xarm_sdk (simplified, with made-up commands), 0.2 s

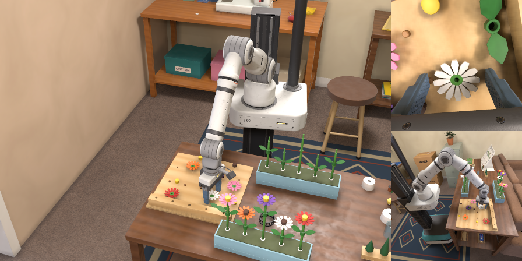R 630 -131 27, -1 0 -100, 92 -40 -1, 72. Base. Camera 1943 80 1279, -80 -16 -58, -18 98 -3
arm.set_servo_cartesian([629.8, -130.7, 26.5, -179.3, 0.2, 66.3])
arm.set_gripper_position(556)
base.move(0.0, 0.0, 0.0)

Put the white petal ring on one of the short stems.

arm.set_servo_cartesian([629.9, -130.6, 24.5, -179.3, 0.2, 66.3])
arm.set_gripper_position(432)
